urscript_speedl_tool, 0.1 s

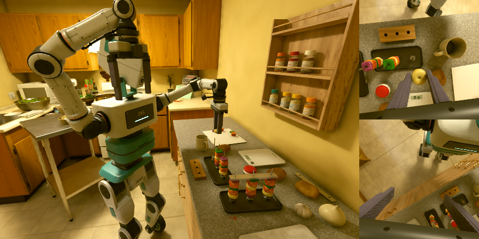R -165 103 587, 0 100 0, 54 0 84, 128. L 211 374 860, 1 100 1, -17 -1 98, 39. Base. Camera 1487, -1 33 94, 100 2 0

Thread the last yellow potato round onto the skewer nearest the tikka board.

speedl(in_tool([0.000, 0.000, 0.000, 0.00, 0.00, 0.00]), a=5) # right
rq_move(0) # right
speedl(in_tool([0.085, -0.072, 0.009, 0.04, 0.05, 0.21]), a=5) # left
rq_move(181) # left
set_base([0.000, 0.000, 0.00])
